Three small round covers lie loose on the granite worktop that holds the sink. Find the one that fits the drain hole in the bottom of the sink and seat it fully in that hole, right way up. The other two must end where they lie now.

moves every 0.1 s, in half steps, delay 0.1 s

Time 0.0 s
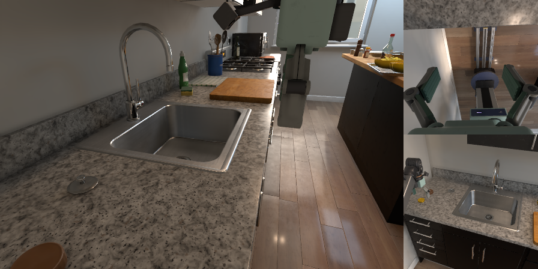C526 R530528320499600500532500595096e552482318

hold
B503500500
B511500500
B522500500
B534500499
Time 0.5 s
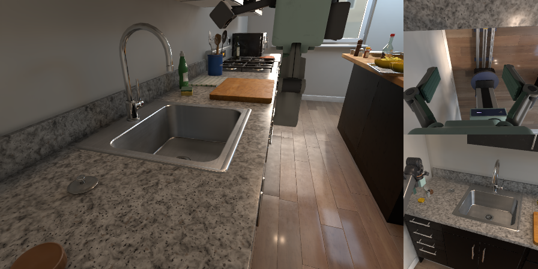C526 R526528322499600500532500595096e549482319

B544500499
B553500499
B560500499
B565500499
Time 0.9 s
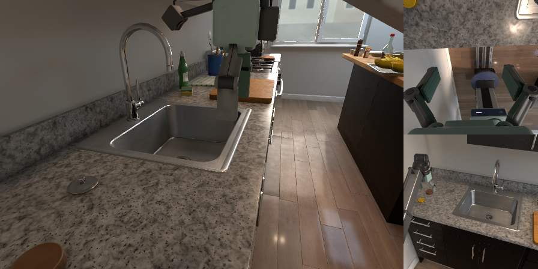C526 R506528329499600500533500595096e529482326

B568500498
B570500498
B569500499
B567500499
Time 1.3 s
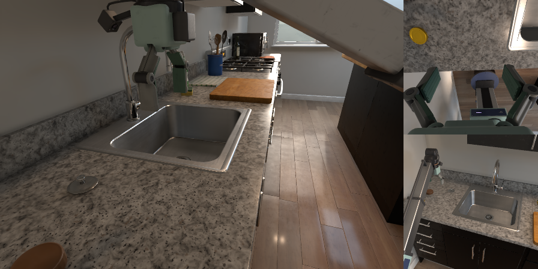C526 R479528340499600500533500594096e502482337

B562501499
B556501499
B549500499
B540500499
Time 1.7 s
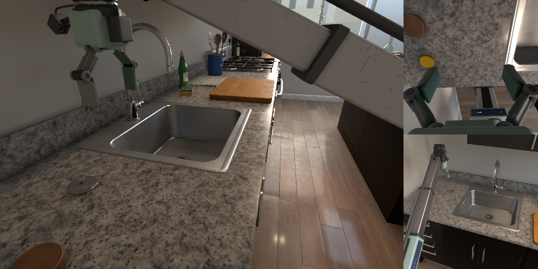C526 R456528348500600500533500594096e479482345

B529500499
B517500500
B507500500
hold
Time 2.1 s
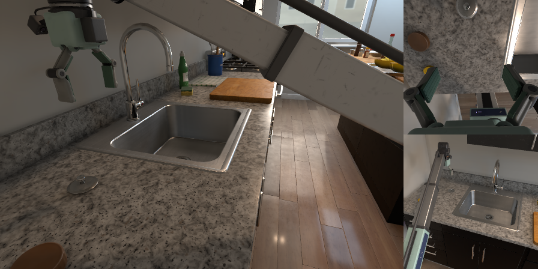C526 R448528351500600500533500594096e471482348

hold
hold
hold
R497504501500500500487
R488522502500498500500
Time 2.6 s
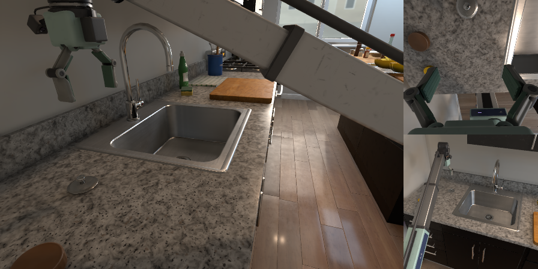C526 R449528351499600500533500594096e471482348

R476546506501498498474
R462572509
R451590510500498500480
R445598513
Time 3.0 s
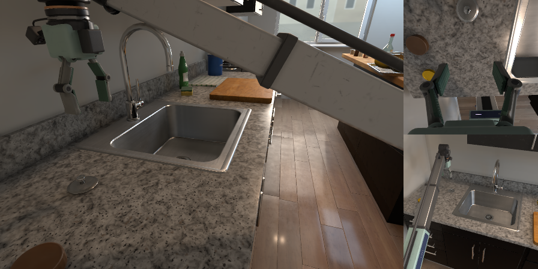C526 R443538352500600500532500595060e466491349

R444604512500500500485
R443604514
R445602513
R452592513
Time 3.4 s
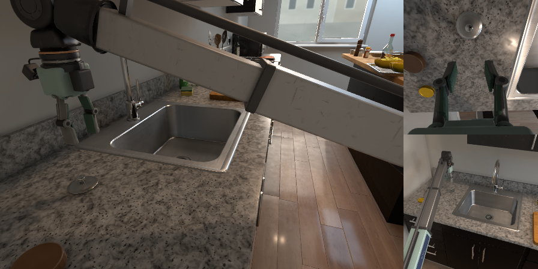C526 R435553354500600500532500595045e457506351

R460576510
R474548507
R486524503
hold
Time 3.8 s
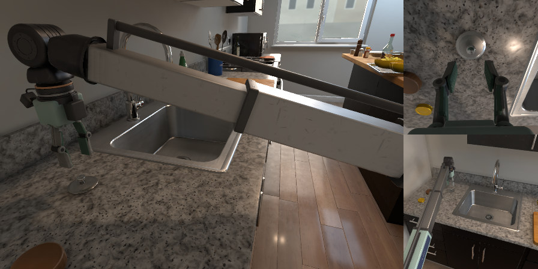C526 R428565356500600500532500595045e452515352

hold
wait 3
R503498499
hold
hold
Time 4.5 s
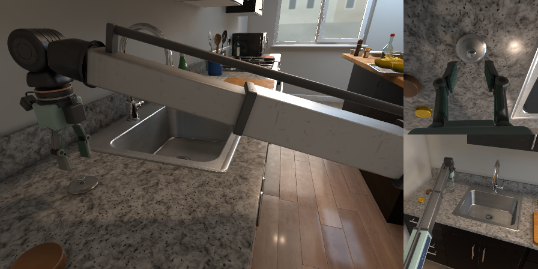C526 R429565356500600500532500595045e452515352

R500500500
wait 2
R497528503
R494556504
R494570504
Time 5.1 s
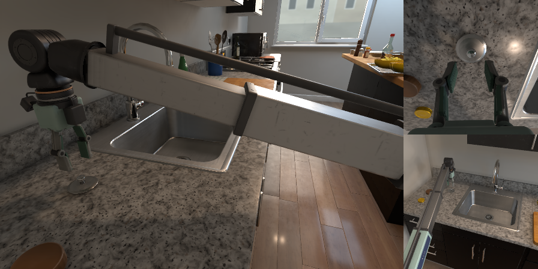C526 R428569356500600500532500595045e452518352

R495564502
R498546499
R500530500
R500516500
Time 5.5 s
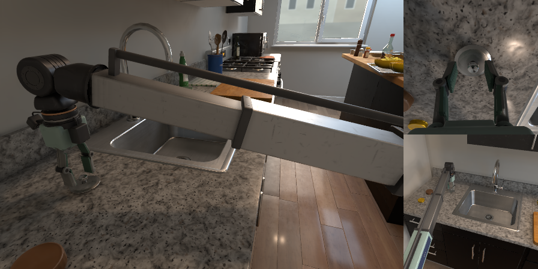C526 R428578356500600500533500595045e452526352

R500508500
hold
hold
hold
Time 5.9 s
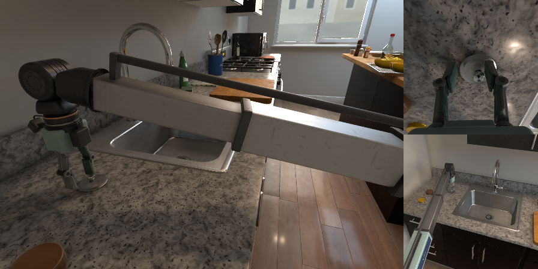C526 R428579356500600500532500595045e452527352

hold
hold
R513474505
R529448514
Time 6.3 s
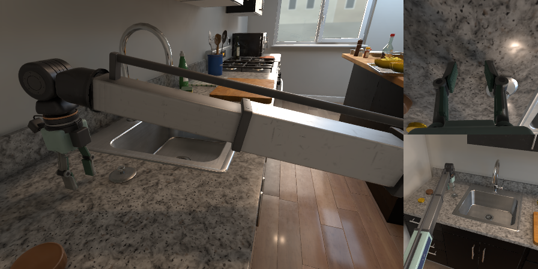C526 R428578356500600500532500595045e452527353

R560430528
R586432539
R597448543
R588466538
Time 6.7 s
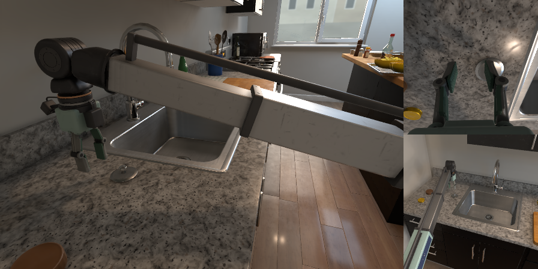C526 R440567362500600500533500595045e463517357

R561482526
hold
hold
hold
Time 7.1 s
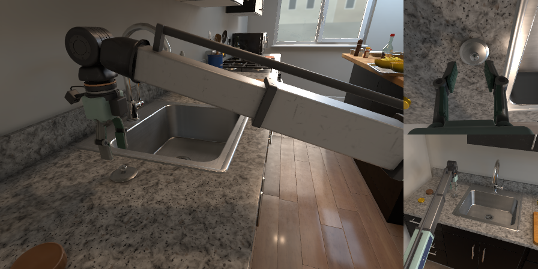C526 R447565365500600500532500595045e471515360

hold
R507528505
R514556508
R514572508
R509566504
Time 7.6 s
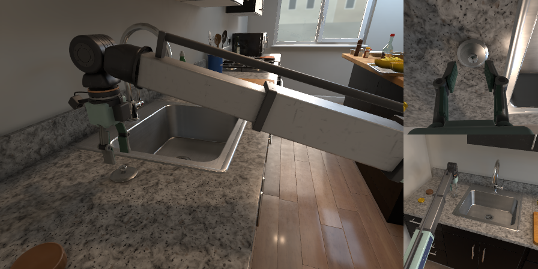C526 R449572366500600500533500595045e472522361

R504546501
R502532501
hold
R500508500
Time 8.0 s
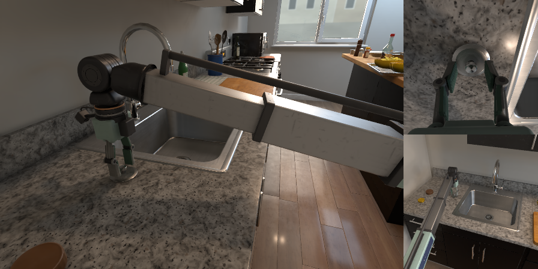C526 R449579366500600500532500595045e473527361

hold
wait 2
R500498500500500500460
R500498500500500500460
R500500500500500500460
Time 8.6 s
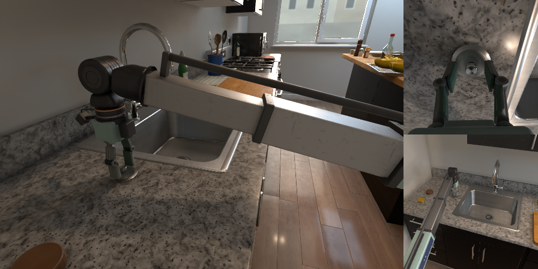C526 R449579366500600500532500595043e473528361

R500500500500500500464
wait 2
R500498500
R501482503
R504462506
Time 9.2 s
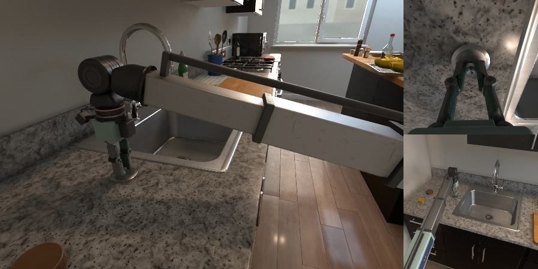C526 R449578366500600500532500595019e473527361

R510438517
R522426532
R542438562
R561458589
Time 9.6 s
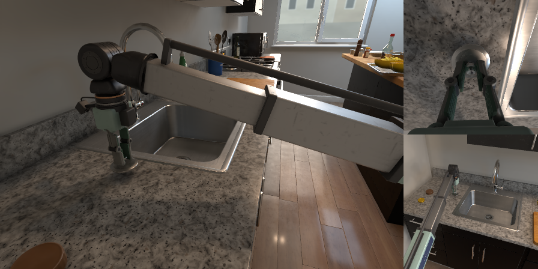C526 R451569369500600500532500595019e476517365

R575482610
R580494618
R582500619
R580506618
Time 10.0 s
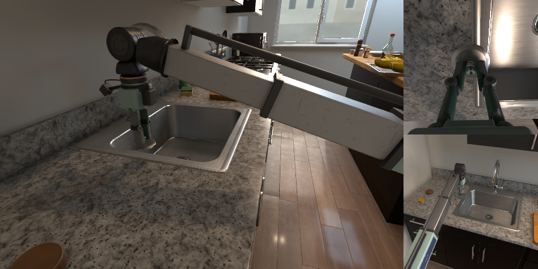C526 R463565387500600500532500595019e488516382

R575516618
R570532616
R558558609
R543584597
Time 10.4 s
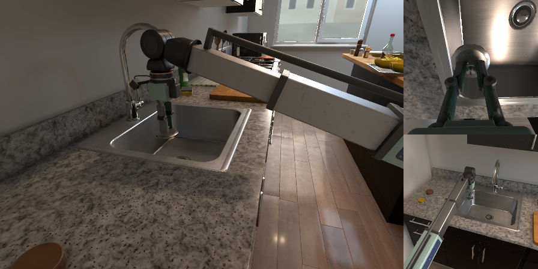C526 R476568407500600500533500595019e499520399

R523608578
R507624559
R495634545
R490634537
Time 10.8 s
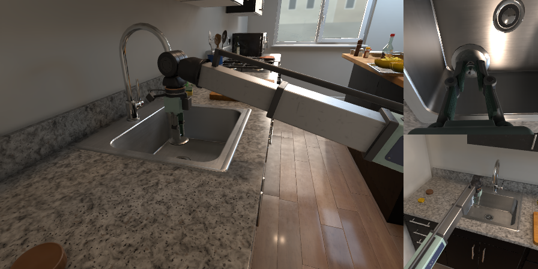C526 R480586419500600500532500595019e501537409

R489620532
R490598526
R493562517
R497532507
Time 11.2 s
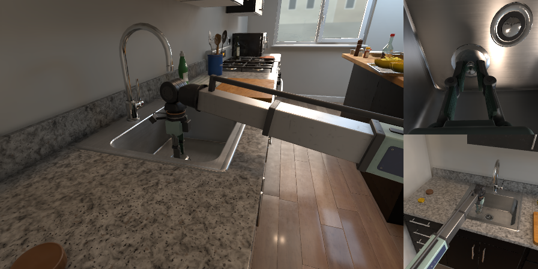C526 R478606425500600500532500595019e499553413

hold
hold
hold
R498502521
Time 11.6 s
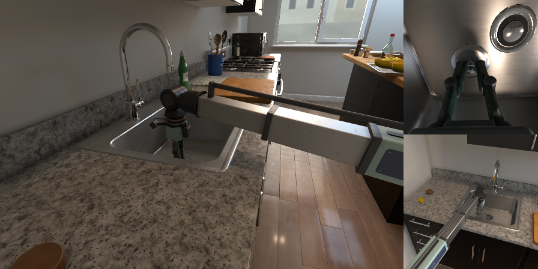C526 R478608425500600500532500595019e499554413

R497508544
R496514569
R495520582
R495522588
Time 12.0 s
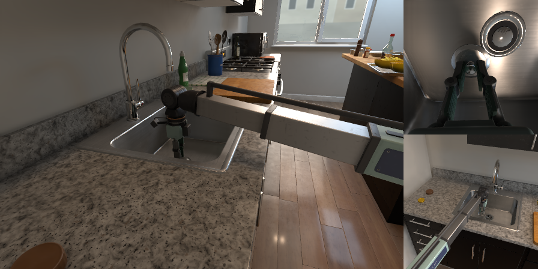C526 R477610434500600500533500595019e498556422

R495528588
R497534572
R497538551
R498536527
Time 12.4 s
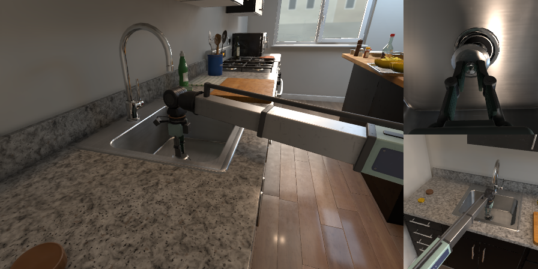C526 R476616448500600500532500595019e497560433

R499534514
R500530504
R500528500
R500518500
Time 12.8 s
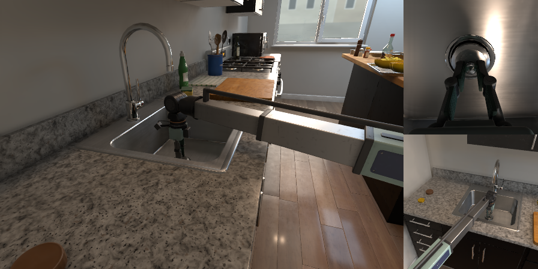C526 R476621449500600500532500595019e497565435

R500510500
hold
hold
R500508500500500500526
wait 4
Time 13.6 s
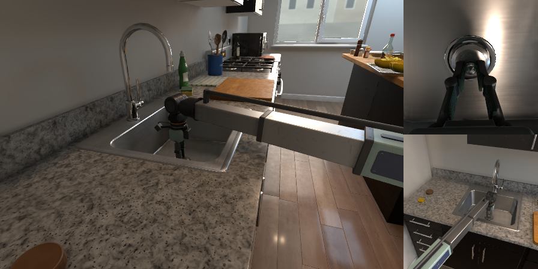C526 R476621449500600500532500595021e497566435

hold
hold
hold
R500486500
R500466500
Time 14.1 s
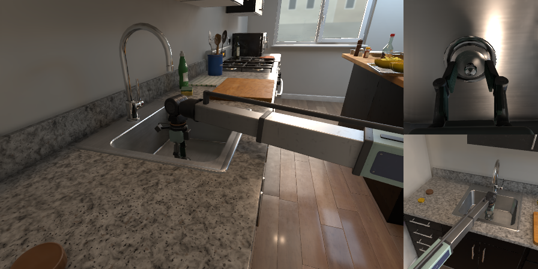C526 R476622449500600500532500595045e497566435

R504446489500500500517
R512438470
R522442444498500499534
R533452418
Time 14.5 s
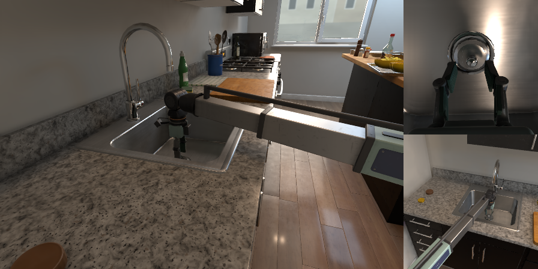C526 R477614446500600500532500595058e499558431

R541452404500500500527
R543446399
R536430409
R530410426
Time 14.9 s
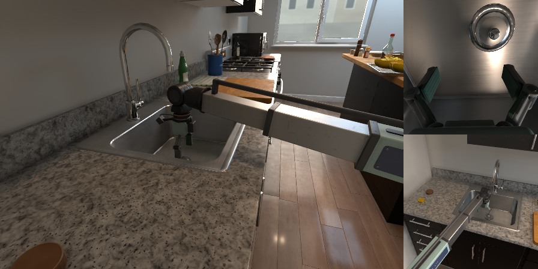C526 R484605431500600500532500595096e506550416

R520396445
R513384462
R508388475
R505400483
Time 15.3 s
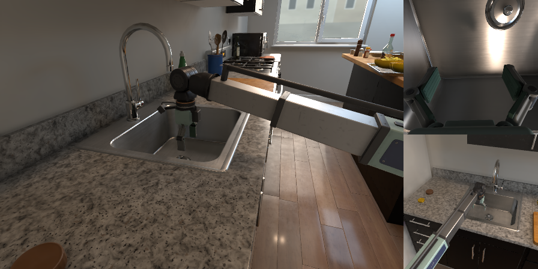C526 R487588422500600501533499595096e509534409

R503426488
R500458494
hold
hold
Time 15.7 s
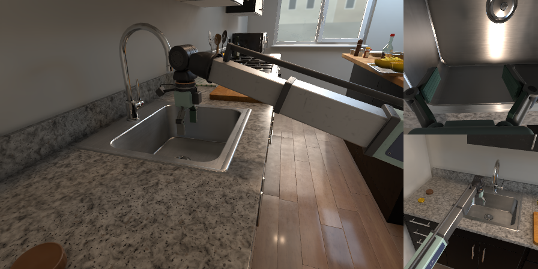C526 R488576420500600500532500595096e509526408

hold
hold
hold
hold
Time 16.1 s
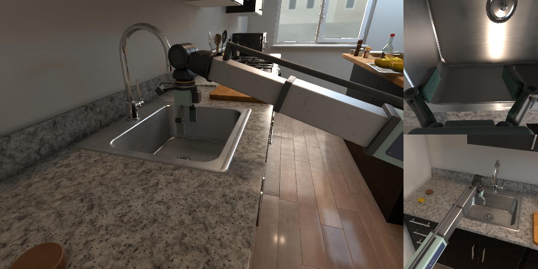C526 R488576420500600500532500595096e509526408

hold
hold
hold
hold
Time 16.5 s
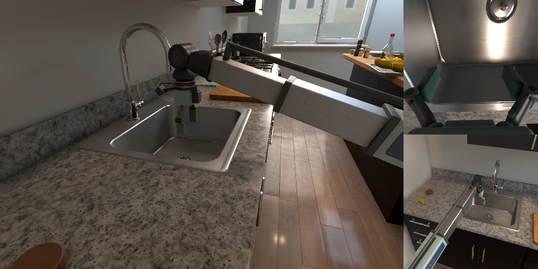C526 R488576420500600500532500595096e509526408

done
